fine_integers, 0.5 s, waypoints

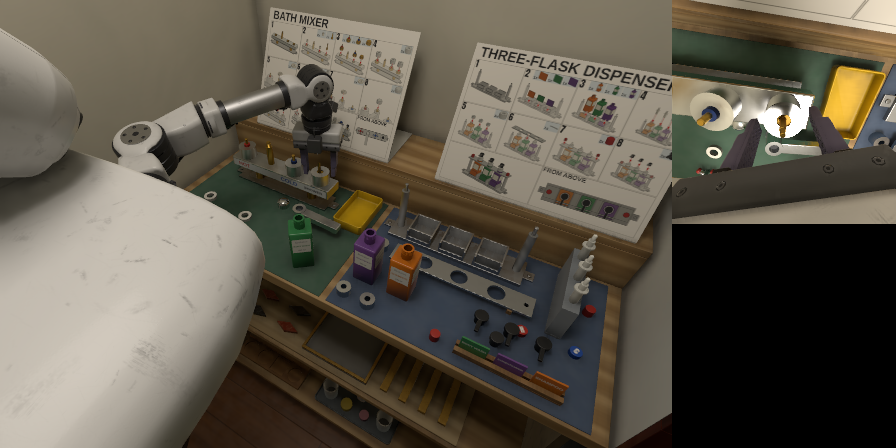R 798 47 108, 1 -1 -100, 24 -97 1, 60. Camera 97 -315 676, 66 30 -69, 40 -91 -1
79806,4674,10776,31108,3804,131,5953

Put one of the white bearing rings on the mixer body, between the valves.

76751,8201,16149,31048,4287,144,5353
